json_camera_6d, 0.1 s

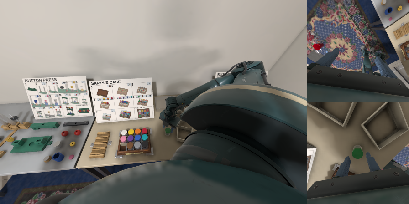R 92 165 638, 0 74 68, 76 43 -48, 47. L -482 256 132, 0 73 68, 71 -48 52, 110. Base. Head -45 43. Camera 1405, 0 -73 -68
{"right": {"position": [0.092, 0.165, 0.638], "rotation": [0.645, -0.519, 0.560, 0.764, 0.435, -0.477], "gripper": 0.047}, "left": {"position": [-0.482, 0.256, 0.132], "rotation": [-0.707, -0.483, 0.517, 0.707, -0.482, 0.517], "gripper": 0.110}, "base": [0.000, 0.000, 0.000], "head": [-0.783, 0.750]}

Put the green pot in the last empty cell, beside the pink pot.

{"right": {"position": [0.091, 0.166, 0.641], "rotation": [0.646, -0.519, 0.560, 0.763, 0.435, -0.477], "gripper": 0.047}, "left": {"position": [-0.482, 0.256, 0.132], "rotation": [-0.707, -0.483, 0.517, 0.708, -0.482, 0.517], "gripper": 0.110}, "base": [0.000, 0.000, 0.000], "head": [-0.783, 0.750]}
